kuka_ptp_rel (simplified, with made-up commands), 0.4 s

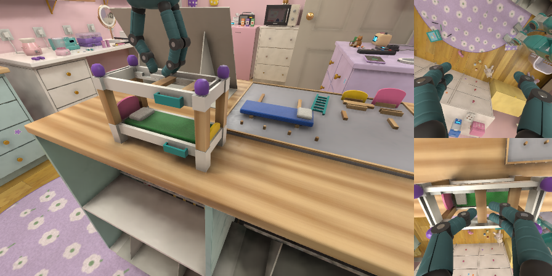R joints 82 67 -67 98 -87 89 29, 477 -256 974, 0 1 -100, -94 -33 0, 21, tips 0 -20 146, 12 18 147, -12 18 147. L joints 57 112 -33 123 -64 93 -104, 301 389 1097, 0 0 -100, -76 -65 0, 112, tips 0 66 145, 12 -64 147, -12 -64 147. Torso joints 484. Base. Head -46 35. Camera 170 -63 1057, 57 -59 -57, -72 -70 0

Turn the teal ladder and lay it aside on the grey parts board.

R: PTP_REL {A1 -3.77, A2 13.89, A3 3.06, A4 5.64, A5 3.57, A6 -0.04, A7 -6.57}
R: GRIP(30.9)
R: SET_index({index_x 0.0, index_y 1.1, index_z 0.1})
L: PTP_REL {A1 -0.02, A2 -0.10, A3 -0.01, A4 -0.11, A5 -0.07, A6 0.05, A7 -0.03}
L: GRIP(112.7)
